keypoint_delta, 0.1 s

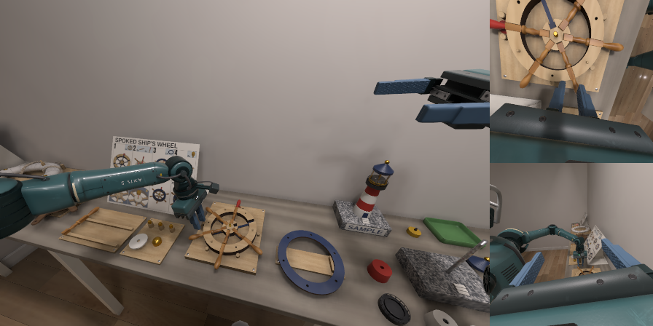R 238 41 260, -98 7 17, 16 -13 98, 110. L -152 448 370, 15 99 -4, -28 0 -96, 23. Base. Camera 527, 0 51 86, 100 0 0

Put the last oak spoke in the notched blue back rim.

R500500500 L448501501517498502504498505 B500500500
